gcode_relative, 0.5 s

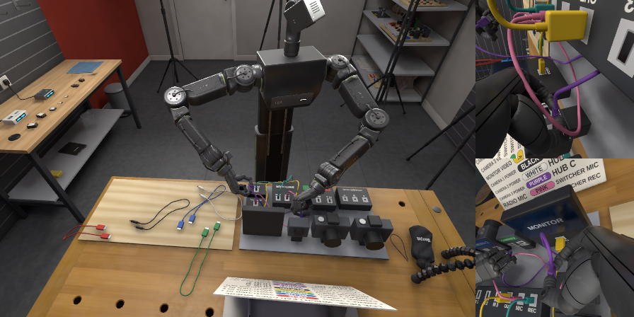R 477 -257 151, 7 92 -38, 84 -26 -48, 3, tips 15 26 91, 15 46 92, 6 37 53, -9 36 47, -18 35 43. L 588 -91 68, 71 -21 -67, 28 96 -1, 3, tips 14 -27 91, 16 -48 91, 6 -37 53, -9 -36 47, -18 -36 43. Base. Camera 1132 -398 925, -73 10 -68, 16 99 -4

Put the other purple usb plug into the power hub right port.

T1 G91 G1 X0.0 Y-0.6 Z0.2 A0.0 B0.0 C0.0 S0.0
T2 G91 G1 X8.7 Y-3.0 Z0.5 A-4.4 B0.4 C-0.1 S0.0
